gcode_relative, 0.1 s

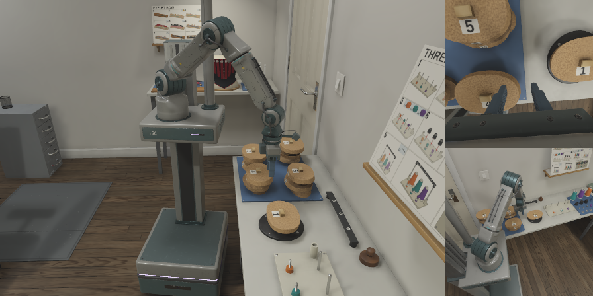R 334 448 126, 0 0 -100, 99 13 0, 44. Base. Camera 1455 406 740, -90 -12 -42, -12 99 -2

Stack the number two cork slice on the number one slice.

G91 G1 X-22.4 Y-5.5 Z1.5
